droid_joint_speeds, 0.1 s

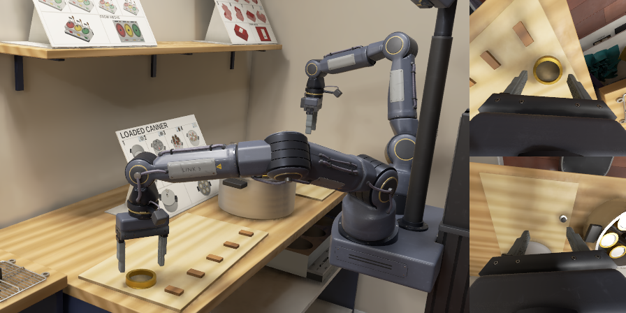R joints -15 14 -29 92 -14 72 -18, 431 -337 232, 0 0 -100, -17 99 0, 76. L joints 66 53 53 55 -59 79 -56, 453 623 57, 0 0 -100, 55 83 0, 82. Torso joints 537. Base. Camera -241 1505 613, 46 -85 -25, -87 -49 7

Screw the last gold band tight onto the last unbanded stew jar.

[0.00, 0.00, 0.00, 0.00, 0.00, 0.00, 0.00, 0.31, 0.01, -0.02, 0.00, 0.06, 0.01, -0.02, 0.03, 0.25, 0.000, 0.000, 0.000, 0.00]
